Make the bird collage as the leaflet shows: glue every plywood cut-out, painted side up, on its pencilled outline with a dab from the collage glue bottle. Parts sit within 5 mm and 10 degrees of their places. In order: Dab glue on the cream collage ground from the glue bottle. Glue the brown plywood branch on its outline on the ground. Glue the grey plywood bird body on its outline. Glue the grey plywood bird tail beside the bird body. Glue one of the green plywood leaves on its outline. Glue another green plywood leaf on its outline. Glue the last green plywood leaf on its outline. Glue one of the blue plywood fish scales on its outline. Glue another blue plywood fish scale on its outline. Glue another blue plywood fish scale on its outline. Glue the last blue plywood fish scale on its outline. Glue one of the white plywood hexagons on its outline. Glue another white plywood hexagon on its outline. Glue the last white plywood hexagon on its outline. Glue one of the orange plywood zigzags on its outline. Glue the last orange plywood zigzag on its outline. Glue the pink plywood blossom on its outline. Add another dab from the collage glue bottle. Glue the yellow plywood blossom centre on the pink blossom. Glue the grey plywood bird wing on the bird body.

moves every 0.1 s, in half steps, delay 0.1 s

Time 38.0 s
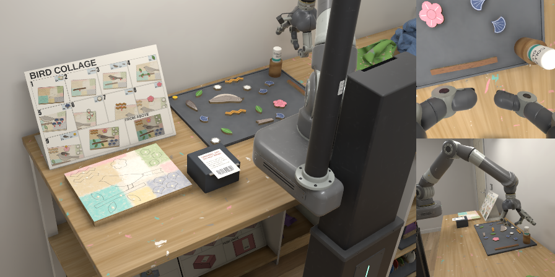C537 R588747715498600506480494598019t500478658i530624657m500520660r470622660e587627626

R508520490503566501500
R505518490502566499500
R505520492502566499500
R503522493502566499500
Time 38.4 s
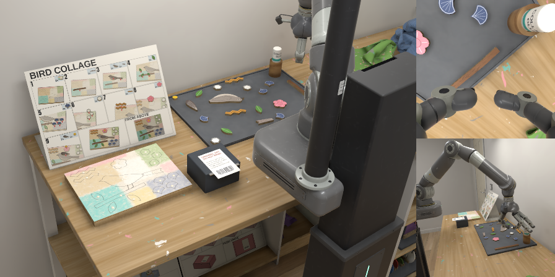C537 R590752712502600507531493595019t500478658i530624657m500520660r470622660e581627626

R505522492502566499500
R506522494502564499500
R504526495501558497500e476518510
R503536493501550497500
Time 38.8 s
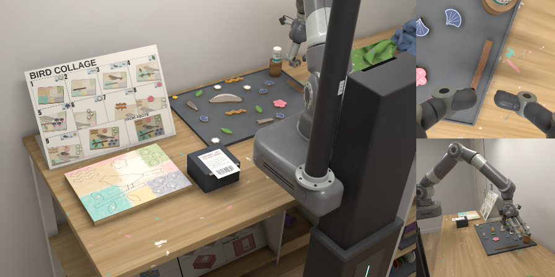C537 R592757711506600506574492567019t500478658i530624657m500520660r470622660e573630628

R503554493502530499500
R503568493
R504562495
R503544498
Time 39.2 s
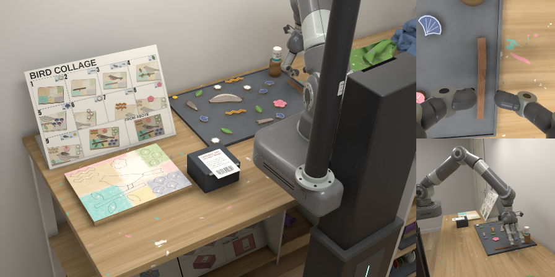C537 R592768710508600504588491547019t500478658i530624657m500520660r470622660e571636632

R500522500
hold
hold
R499500498
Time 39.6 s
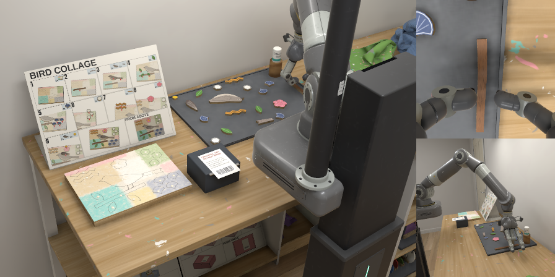C537 R593775710508600505588490547019t500478658i530624657m500520660r470622660e571640635

hold
hold
R500516500
R502532499500498500500
R502538499
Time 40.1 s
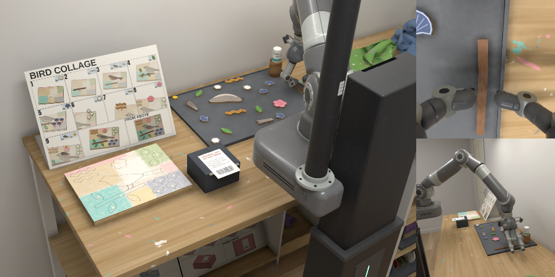C537 R593777709508600505588491547019t500478658i530624657m500520660r470622660e571640635

R500532500
R499526498
R500518500
hold
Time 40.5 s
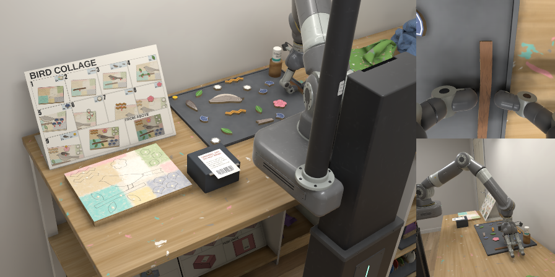C537 R592783709508600505587491548019t500478657i530624657m500520660r470622660e571645638

R503510501t500499501
Rt500498502
hold
R503508501t500502502m500496500r500503497
R503504501t500503502
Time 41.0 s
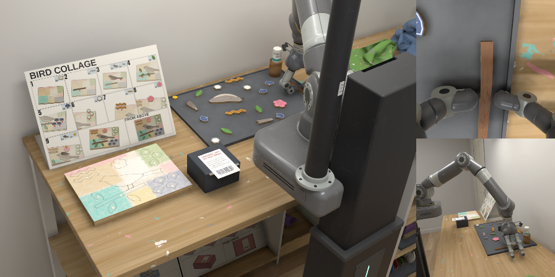C537 R592784709508600505587491548018t500478656i530624657m500520660r470622660e572645638

R503500501m500496501
R503500501t500503501m500496500
R503500501t500504500m500495500
Rm500495500
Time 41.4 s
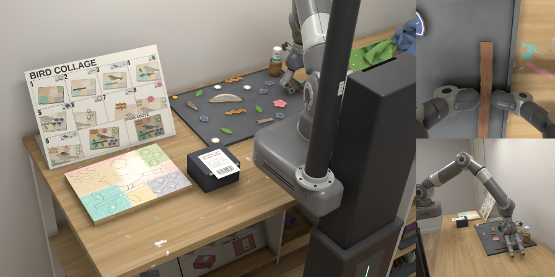C537 R592783709508600505587491548011t500481658i530624657m500515660r470621660e572645637

Rt500504500m500495500
Rt500500499i500500501m500499499
Rt500502498i500497503m500496497r500500499
Ri500493506r500496503
Rt500503499i500493506m500495498r500494504
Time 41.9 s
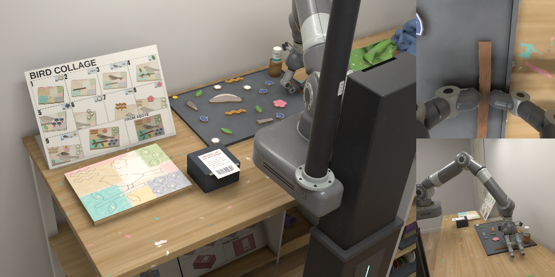C537 R593783709508600505587491548008t500482658i530625657m500513660r470620661e571645637

Ri500492506r500496503
R500498500i500492506r500499501
R500488500i500492506r500501499
R500476500t500503499i500492505
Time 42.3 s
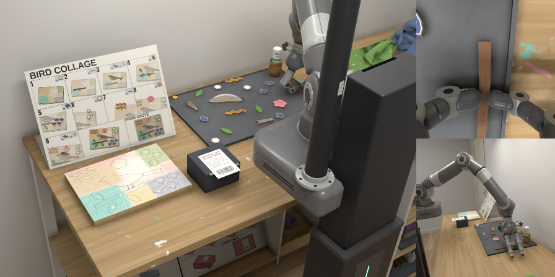C537 R593783709508600505587490548006t500482658i530615665m500512660r470610669e571644637

R499458498500496500500t500503499i500492505m500496498
R495446496500490500500i500492505r500497502
R488434488500486500500i500492504m500495498r500495503
R479426478497484499500
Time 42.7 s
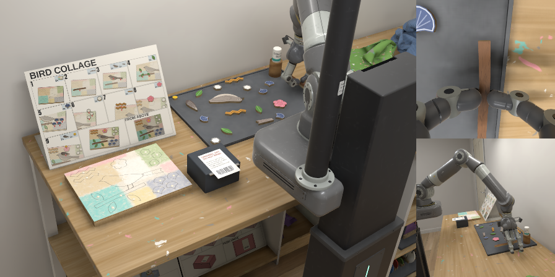C537 R592774709508600506585490551006t500483658i530606671m500512660r470611668e571639634

R462424462497480499500
R446432446500478500500r500497502
R428446429500476500500
R417462415497474499500
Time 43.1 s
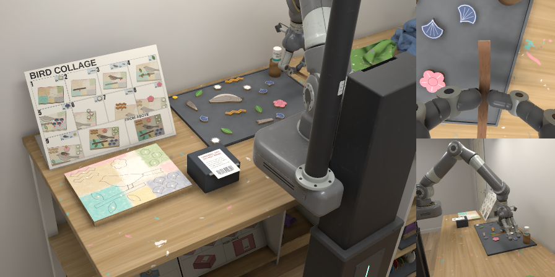C537 R584758701507599507577490563006t500483658i530600673m500512660r470606671e569624622

R411480409497474499500
R408494408497474499500
R408500408497474499500
R408500408498474501500
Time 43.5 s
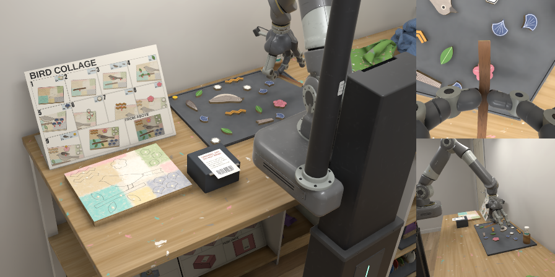C537 R565753681506599508562490578006t500483658i530600673m500512660r470604672e562612607

R409500406498474501500
R410500407498474501500
R408500408498474501500
R408500408497474499500
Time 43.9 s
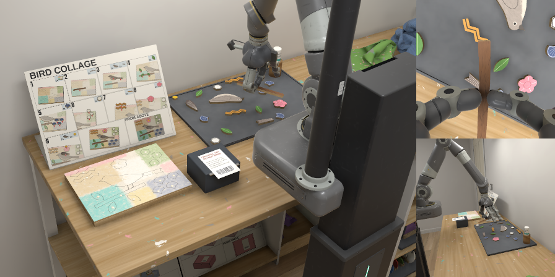C537 R544753660504599509545490589006t500483658i530600673m500512660r470604672e557606595

R410500407499474498500
R410500407500474500500
R410500407498474501500e483492466
R411500409498474501500
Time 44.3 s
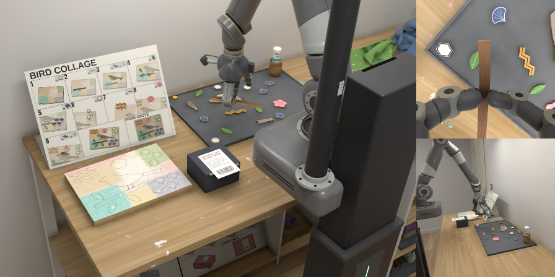C537 R524753639503599510526489596006t500483658i530600673m500512660r470604672e551603584

R409500410498474501500
R407500407498474501500
R408500408498474501500
R411500409498474501500
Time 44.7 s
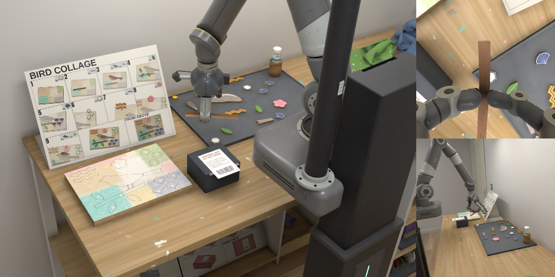C537 R503753618501599510506490599006t500483658i530600673m500512660r470604672e546603576

R411500409498474501500
R410502407500472500500
R408500408500474500500
R408500408498474501500
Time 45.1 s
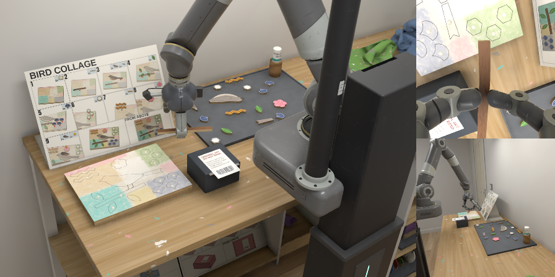C537 R483753598499599510485490598006t500483658i530600673m500512660r470604672e538605569

R410500407498474501500
R411502409498474501500
R411510409499472503500
R412520411499474503500
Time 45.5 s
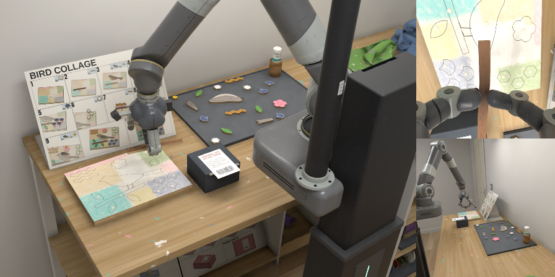C537 R462753577497600509465491593006t500483658i530600673m500512660r470604672e528609563

R424540422498476501500
R438560437498476501500
R459568460501480502500
R476566477499484503500
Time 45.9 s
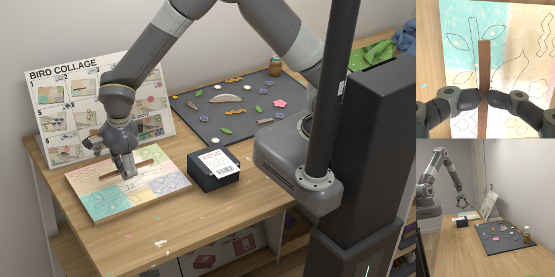C537 R445762559496600508448491585006t500483658i530600673m500512660r470604672e514620557

R489556490499488503500
R497542499499492503500
R500522500
hold
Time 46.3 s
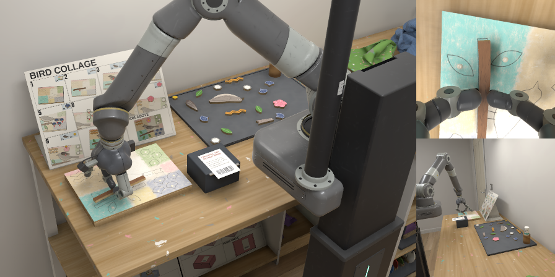C537 R441775556495600508440491579006t500483658i530600673m500512660r470604672e506628556

hold
hold
hold
hold
R499498503
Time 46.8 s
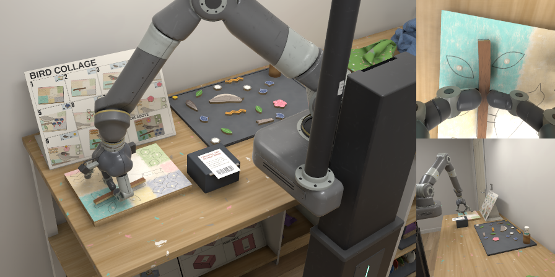C537 R442775556494600508440490579006t500483658i530600673m500512660r470604672e506628556

hold
hold
hold
R500510500
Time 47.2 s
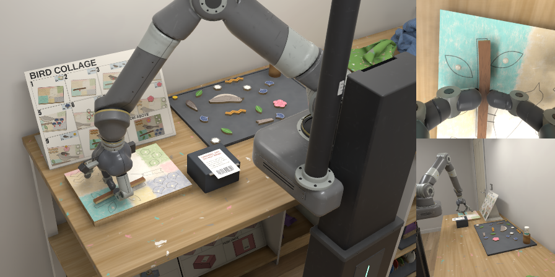C537 R441775556494600508440490579006t500483658i530600673m500512660r470604672e506628556

R500520500
R500520500
R501512502
R501506502
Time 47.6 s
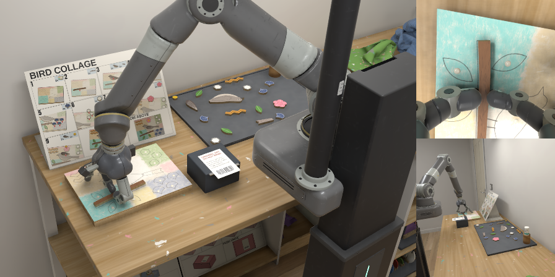C537 R441778556494600508440491579006t500483658i530600673m500512660r470604672e504630556

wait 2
Rm500496498
R501504502t500501500m500499500
Rt500499500m500501500
Rt500497500m500502500
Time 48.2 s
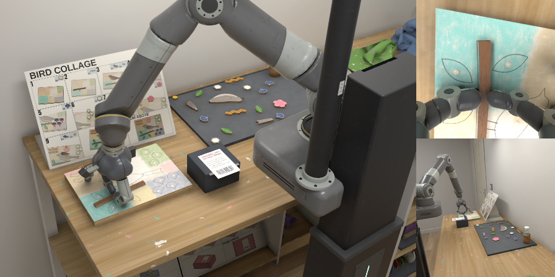C537 R441779556494600507440490579006t500483658i530600673m500512660r470604672e504631556

Rt500496500m500504500
Rt500496500
hold
Rt500501500
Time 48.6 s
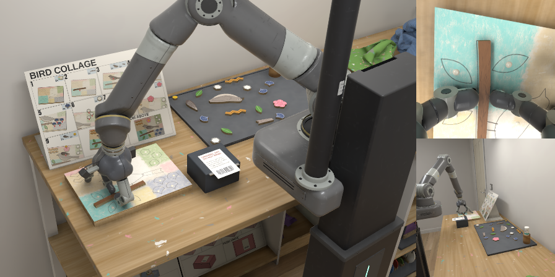C537 R441779556494600508440490579013t500479658i530600673m500515660r470604672e504631556

R500486500t500495500i500508496m500509500r500507496e507494507
R502464499500502500500t500486501i500513493m500517500r500513491e517480508
R508438505500504500500t500481506i500517489m500522506r500515489
R516416514500506500500t500484506i500515489r500511491
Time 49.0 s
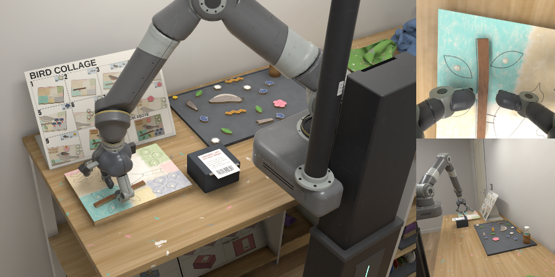C537 R442774556494599508440490580030t500473658i530609669m500526661r470612667e506629557

R533412531500508500500t500490505i500512491r500510492
R557418554500510500500i500508494r500509492
R576436570501510497500r500508493
R587460580501508497500i500501499r500505496
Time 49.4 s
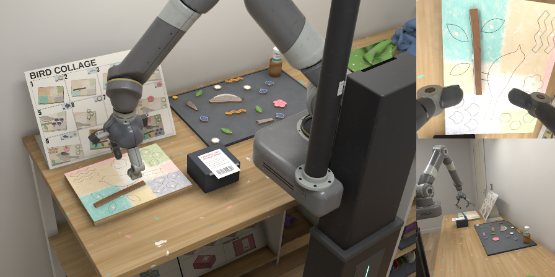C537 R451755565493599509446489583055t500460664i530624658m500539666r470621661e520615560

R593480586499510498500r500505496
R595492589499510498500r500502498
R593498590502510499500i500501499
R589500591502510499500
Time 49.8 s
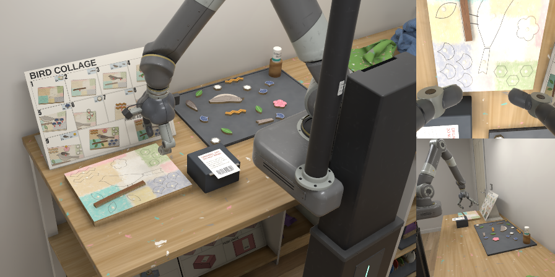C537 R472751585494599509452489587056t500459664i530624658m500539666r470624658e535606566

R585500596502510499500r500502498
R581500601502510499500r500503497
R576500604501510497500
R571500607502510499500
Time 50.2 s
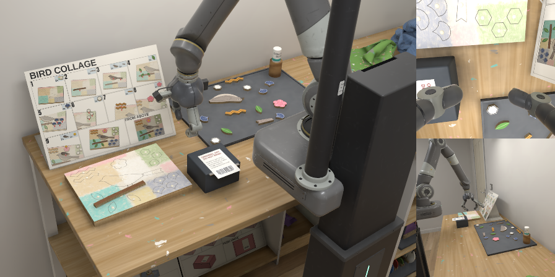C537 R491751607495599510458489590056t500460664i530625657m500539666r470622659e545602573

R567500612502510499500
R561500615500510500500
R555500616500510500500
R549500618502510499500
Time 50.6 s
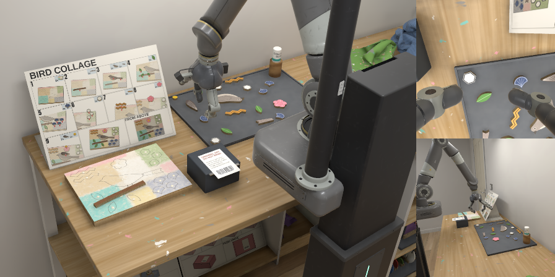C537 R505751632496599510465489593056t500460664i530625657m500539666r470622659e550603583

R543500619503510501500
R538500622503510501500
R536502623502510499500
R534504624502510499500
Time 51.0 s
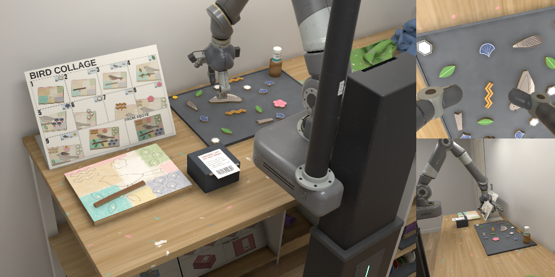C537 R515751659496599511473488595056t500460664i530625657m500539666r470622659e553608595

R533516618503508501500
R532536609503508501500
R526554588503510501500
R516568561503508501500e496554559
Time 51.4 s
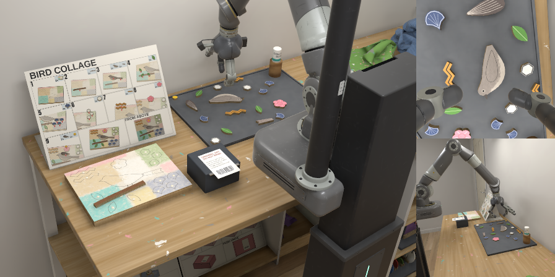C537 R522757685497599511479489597056t500460664i530625657m500539666r470622659e554618611

R507566531504506500500e494546544
R503554512e490532525
R499534503503502501500
R497514499
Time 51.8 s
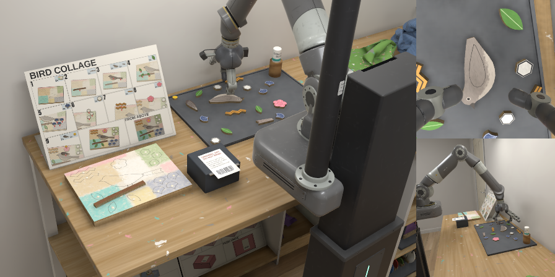C537 R524770691498599512483488598056t500460664i530625657m500539666r470622659e552628621

hold
hold
hold
hold
R499500498
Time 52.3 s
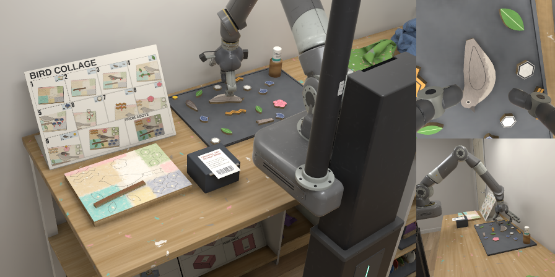C537 R524771691498599513484487598056t500460664i530625657m500539666r470622659e552629622

hold
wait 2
R499516498500496500500
R499530498500494500500
R499534498
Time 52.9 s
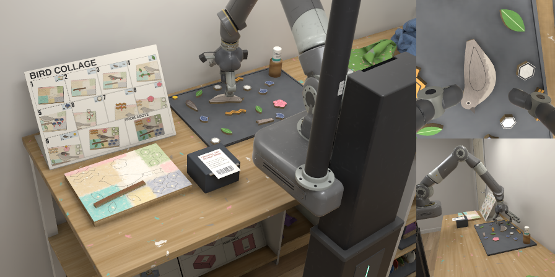C537 R523773691498599513482487598056t500460664i530625657m500539666r470622659e552630623

R500530500
R502522499
R502516499
R500508500
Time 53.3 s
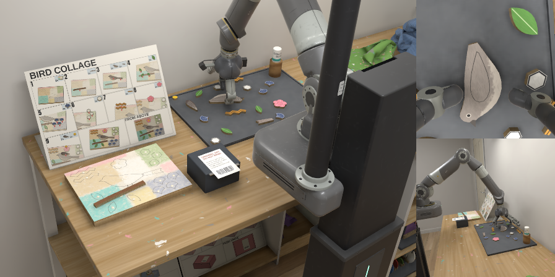C537 R523779691498599513481487597056t500460664i530625657m500539666r470622659e550634625

hold
hold
hold
R500506500t500504495m500495494r500503498
R500510500t500505494
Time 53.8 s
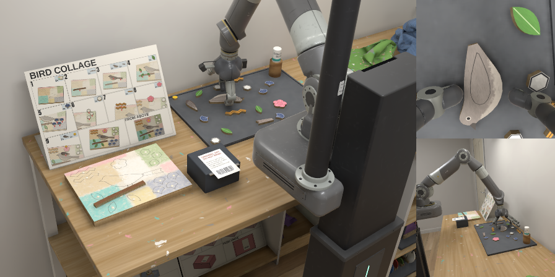C537 R523780691498599513481487597056t500460664i530625657m500539666r470622659e550635626

R500512500m500495495
R500510500m500496498
Rt500498503m500496499
Rt500496506m500495500
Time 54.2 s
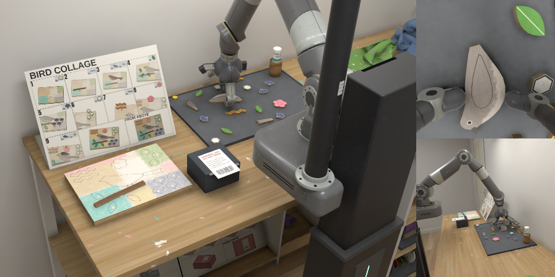C537 R523782691498599513481487597045t500465658i530625657m500533660r470624657e550636627

Rt500496506m500495500
Rm500495500
Rt500502498i500499501m500498499r500499501
Rt500504497i500493506m500496498r500494505
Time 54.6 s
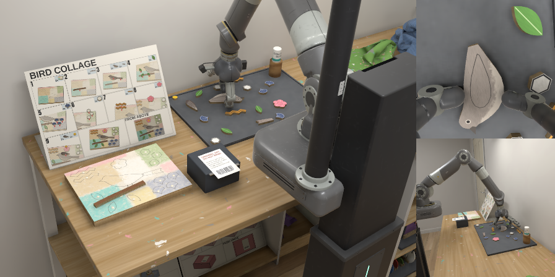C537 R523782691498599512481487597043t500463661i530625657m500529661r470625657e550636626

Rr500493506
R500502500t500504497i500493506m500495497r500492506
R500490500i500492506r500492506
R500476500501498502500i500492506r500492506
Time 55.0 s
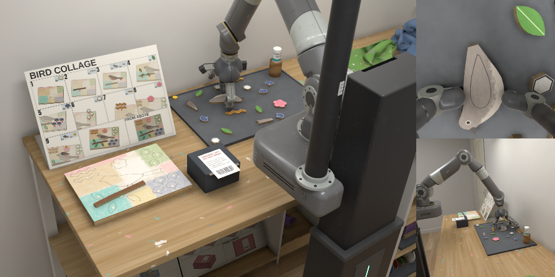C537 R523782691498599512481488597042t500464659i530618662m500529661r470618662e550636627

R501460497501488502500i500492506m500494498r500492505
R500450496500478500500i500493505r500492505
R496438490500468500500t500503499i500495503r500492505
R494430478500460500500i500498501r500493504
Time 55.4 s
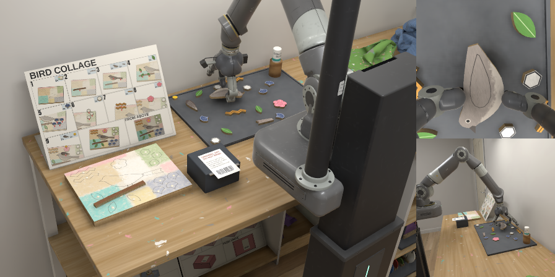C537 R523774690496599513472487595042t500464658i530610669m500529660r470608669e554630624

R489424460499454498500i500499500r500493504
R483428438499450498500i500498501
R474440415498444501500
R469456397498438501500i500496502
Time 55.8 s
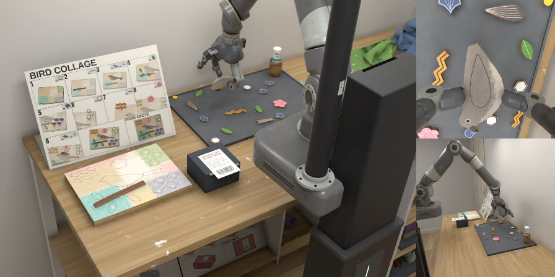C537 R520758681492599511441486579042t500464658i530606671m500529660r470601673e561618615

R467476386497436499500
R463490382499436498500
R458498383497436499500i500497501
R455500382497436499500
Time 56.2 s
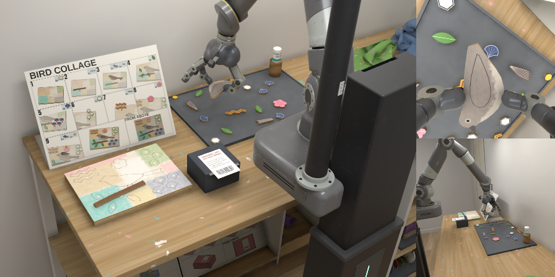C537 R513751657488599507410486542042t500464658i530602673m500529660r470600674e566609604

R450500385497436499500
R444502386497436499500
R437502391497436499500
R432500397498436501500
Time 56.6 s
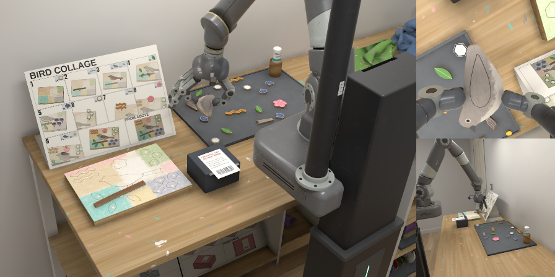C537 R502751631487599500401487493042t500464658i530600673m500529660r470600674e565606598

R425500401498436501500
R420500404498436501500
R414500410498438501500
R410500415500436500500
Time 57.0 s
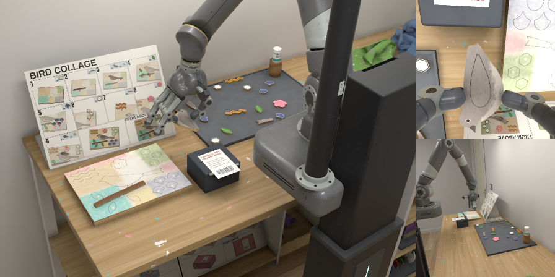C537 R486751608489599494417487446042t500464658i530600673m500529660r470600674e557608599

R406502420500436500500
R403506423498438501500
R404516425498438501500
R408530427498438501500
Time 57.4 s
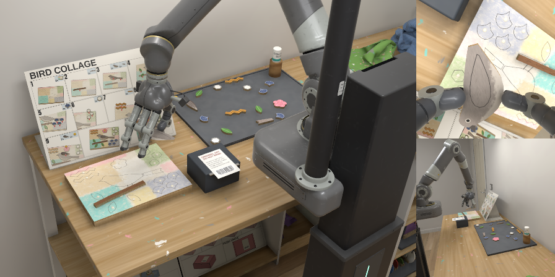C537 R465752589494599489453487412042t500464658i530600673m500529660r470600674e542617602

R422548438498440501500
R440564452501446502500
R463568471501456502500
R480564482499462503500
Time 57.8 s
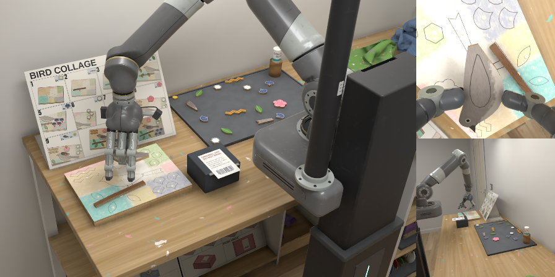C537 R447762575500599487498487401042t500464658i530600673m500529660r470600674e522633604

R491554494499472503500
R497540499501480502500
R500520500
hold
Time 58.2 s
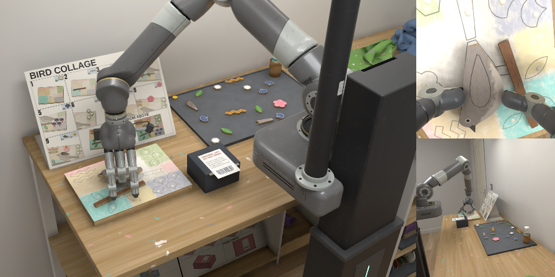C537 R444775573503599487522487403042t500464658i530600673m500529660r470600674e514643605

hold
hold
hold
hold
R499510498500498500500
